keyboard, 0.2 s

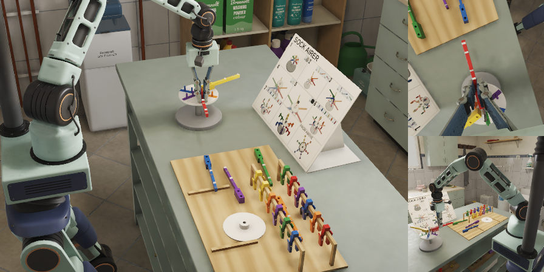R -2 993 1725, 0 100 0, -99 0 -15, 7. Base. Camera 1980, 0 55 83, 100 0 0

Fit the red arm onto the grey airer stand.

> a1 f5 x7
